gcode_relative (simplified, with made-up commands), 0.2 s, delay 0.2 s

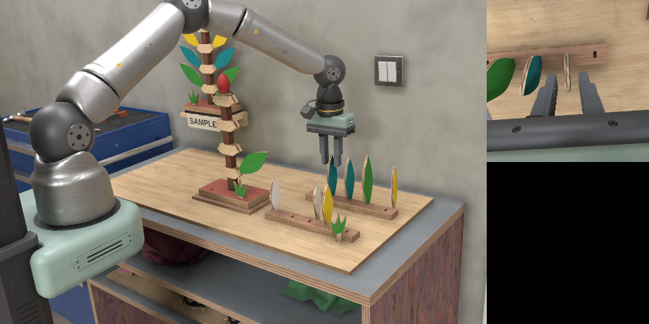R 623 -216 128, 0 0 -100, 0 100 0, 25. Base. Camera -467 -902 593, 70 63 -33, 65 -76 -8

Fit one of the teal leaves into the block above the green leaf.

G91 G1 X-0.6 Y-0.1 Z-1.7
